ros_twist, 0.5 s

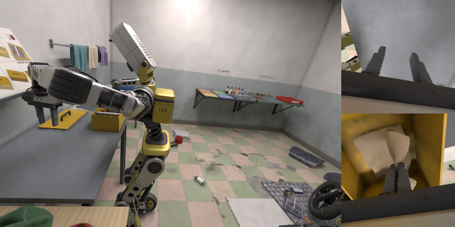R 320 -438 919, 0 -13 -99, 6 -99 13, 4. L 409 256 1072, 0 0 -100, 98 -17 0, 49. Base. Camera -33 876 1400, -9 -93 -35, -99 5 13

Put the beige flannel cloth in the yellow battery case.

right_twist: {linear: {x: 0.000, y: 0.046, z: -0.037}, angular: {x: -0.18, y: 0.03, z: 0.03}}
right_gripper: {position: 0.000}
left_twist: {linear: {x: 0.000, y: 0.000, z: 0.000}, angular: {x: 0.00, y: 0.00, z: 0.00}}
left_gripper: {position: 0.049}
cmd_vel: {linear: {x: 0.000, y: 0.000}, angular: {z: 0.000}}
